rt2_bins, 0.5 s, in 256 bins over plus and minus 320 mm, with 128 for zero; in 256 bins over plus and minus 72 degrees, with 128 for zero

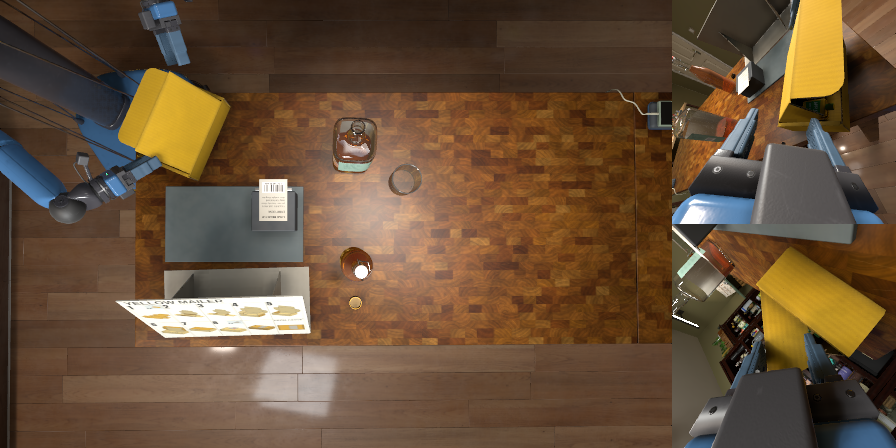R 497 -99 120, 40 83 -38, -65 -3 -76, 56. L 468 158 177, 54 -67 -51, -70 -1 -72, 71. Base. Camera 1002 -56 1175, 0 2 -100, 90 44 1

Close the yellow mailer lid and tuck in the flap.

0 128 128 128 128 128 128 103 117 110 149 167 141 163 64 128 128 128
